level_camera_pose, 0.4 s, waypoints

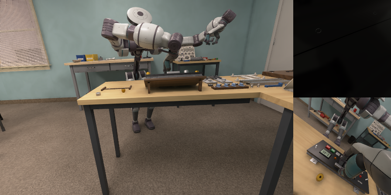R 149 160 972, 1 100 1, -7 -1 100, 6, tips 22 46 153, 33 74 153, 9 71 154. L 599 -50 1308, 0 100 1, 100 0 -2, 4, tips 25 -41 134, 26 -75 135, 9 -54 93. Base. Camera 969, -2 31 95, 100 5 0
R537540493501600501493499600006t500500500i500500500m500500500 L650488577500600501600500498004t500500500i500500500m500500500 B500500500

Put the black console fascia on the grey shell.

R537540493501600501493499600020t500490500i500510501m500509500 Lm500499500
